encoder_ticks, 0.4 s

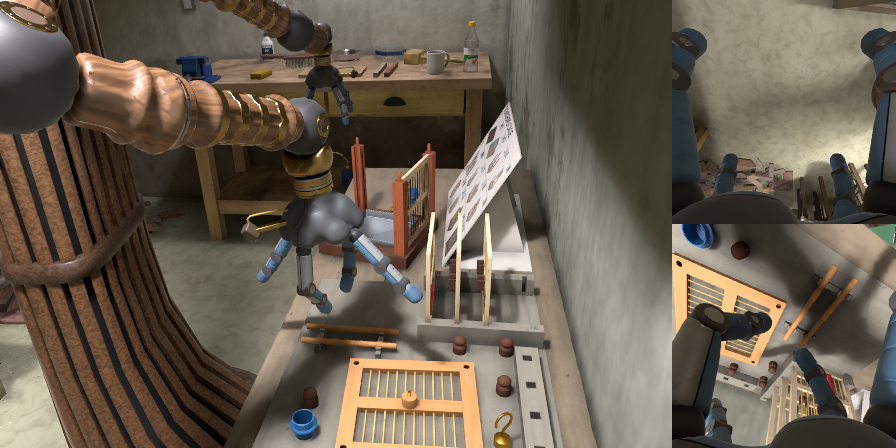R joints 70 80 -124 127 53 -70 2, 491 -323 154, 11 -4 -99, 42 91 1, 46, tips 0 -32 178, 144 0 159, 0 33 179, -143 0 160. L joints 43 57 70 52 -52 -84 41, 366 938 105, 0 0 -100, 67 -74 0, 195, tips 0 110 179, 110 0 179, 0 -110 179, -110 0 179. Torso joints 493. Camera 584 -1123 673, -9 89 -44, 100 7 -7
2849,2962,642,3493,2654,1251,2073,46,0,-32,178,144,0,159,0,33,179,-143,0,160,2534,2696,2840,2640,1456,1094,2518,195,0,110,179,110,0,179,0,-110,179,-110,0,179,493

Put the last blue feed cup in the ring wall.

2960,2986,578,3454,2633,1340,1980,46,0,-33,178,147,0,157,0,33,179,-147,0,157,2534,2695,2840,2639,1456,1094,2519,195,0,110,179,110,0,179,0,-110,179,-110,0,179,493
